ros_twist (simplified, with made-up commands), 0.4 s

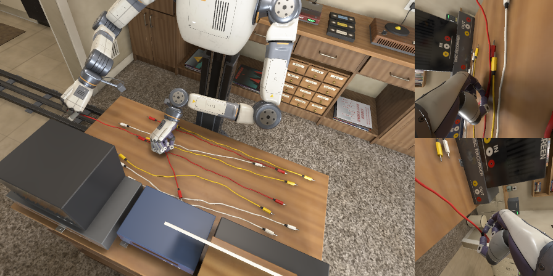R 501 -368 889, 15 -56 -82, 97 26 0, 2, tips 17 35 106, 18 57 108, 6 46 62, -10 43 56, -22 42 50. L 462 -10 803, 32 42 -85, -79 62 0, 0, tips 18 -39 107, 19 -51 108, 7 -45 62, -10 -43 56, -22 -42 51. Camera 900 251 1572, -60 -15 -79, -36 93 10

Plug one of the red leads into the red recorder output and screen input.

right_twist: {linear: {x: 0.000, y: 0.000, z: 0.000}, angular: {x: 0.00, y: 0.00, z: 0.00}}
right_gripper: {position: 0.000}
right_thumb: {thumb_x: 0.000, thumb_y: 0.000, thumb_z: 0.000}
right_index: {index_x: 0.000, index_y: 0.000, index_z: 0.000}
right_middle: {middle_x: 0.000, middle_y: 0.000, middle_z: 0.000}
right_ring: {ring_x: 0.000, ring_y: 0.000, ring_z: 0.000}
right_little: {little_x: 0.000, little_y: 0.000, little_z: 0.000}
left_twist: {linear: {x: -0.043, y: -0.035, z: 0.013}, angular: {x: 0.00, y: 0.00, z: 0.00}}
left_gripper: {position: 0.000}
left_thumb: {thumb_x: 0.000, thumb_y: 0.004, thumb_z: 0.005}
left_index: {index_x: 0.000, index_y: -0.003, index_z: 0.005}
left_middle: {middle_x: 0.000, middle_y: 0.000, middle_z: 0.000}
left_ring: {ring_x: 0.000, ring_y: 0.000, ring_z: 0.000}
left_little: {little_x: 0.000, little_y: 0.000, little_z: 0.000}
